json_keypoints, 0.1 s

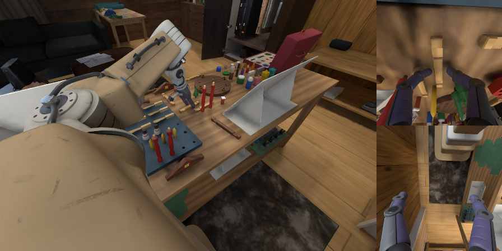R 367 -177 304, 0 0 -100, 0 100 0, 126, tips 0 -74 146, 0 74 147. L 459 614 22, 34 2 -94, -7 100 0, 30, tips 0 23 146, 0 -23 147. Base. Head 55 45. Camera 74 69 534, 40 58 -71, 82 -57 0
{"right": {"points": [367.7, -177.0, 423.8, 367.2, -250.2, 303.8, 367.3, -104.1, 303.8], "thumb": [0.0, -74.4, 146.1], "index": [0.0, 73.6, 146.7]}, "left": {"points": [418.6, 611.1, 135.2, 457.8, 638.7, 22.4, 461.2, 589.3, 22.4], "thumb": [0.0, 23.3, 146.1], "index": [0.0, -22.8, 146.7]}, "base": [0.0, 0.0, 0.000], "head": [0.961, 0.787]}

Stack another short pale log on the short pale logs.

{"right": {"points": [367.6, -177.0, 424.2, 367.2, -250.2, 304.3, 367.3, -104.1, 304.1]}, "left": {"points": [417.6, 611.1, 130.1, 456.9, 638.7, 17.4, 460.3, 589.4, 17.3]}}
